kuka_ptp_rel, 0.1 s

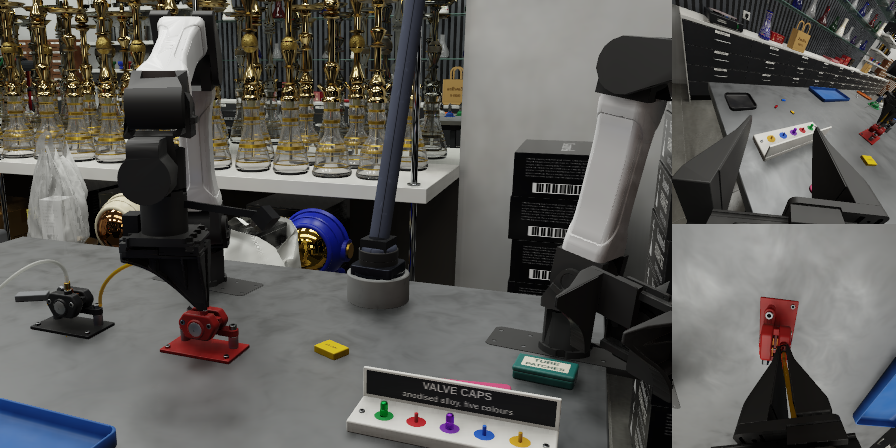R joints 31 7 108 66 91 95, 298 -111 75, 0 -1 -100, 90 43 0, 7. L joints -69 9 152 69 11 48, 266 352 127, 86 -49 -13, -47 -87 15, 75. Camera 918 412 363, -86 -46 -23, -47 88 0

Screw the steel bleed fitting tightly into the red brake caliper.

R: PTP_REL {A1 0.11, A2 -0.80, A3 0.90, A4 0.00, A5 -0.23, A6 5.84}
R: GRIP(22.9)
